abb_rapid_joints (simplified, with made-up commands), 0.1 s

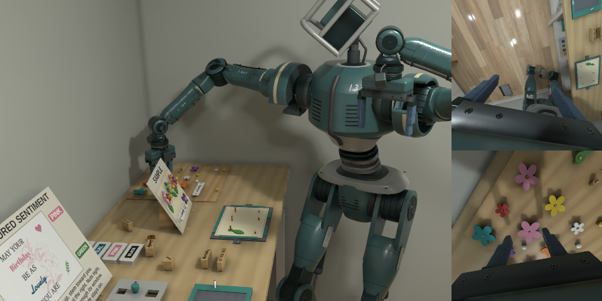R joints 33 98 -72 79 -73 54 71, 260 -657 45, 0 -1 -100, -100 8 0, 62. L joints 124 60 -84 119 -56 111 -113, 319 239 408, 0 0 -100, 0 -100 0, 110. Torso joints 403. Base. Camera 1506 762 790, -71 -62 -33, -65 76 -4
T_ROB_R: MoveAbsJ [33.4,98.3,-72.1,78.7,-73.3,54.3,71.3], v10, fine, tool0;
T_ROB_R: g_MoveTo 61.6;
T_ROB_L: MoveAbsJ [124.2,59.6,-84.3,118.7,-56.1,110.9,-113.4], v10, fine, tool0;
T_ROB_L: g_MoveTo 110.0;
Set_torso [403.4];
Set_base [0.0,0.0,0.0];

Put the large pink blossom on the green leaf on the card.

T_ROB_R: MoveAbsJ [33.2,98.3,-72.2,78.9,-73.6,53.9,71.5], v20, fine, tool0;
T_ROB_L: MoveAbsJ [124.2,59.5,-84.3,118.7,-56.1,110.9,-113.4], v10, fine, tool0;
Set_base [0.0,0.2,0.0];
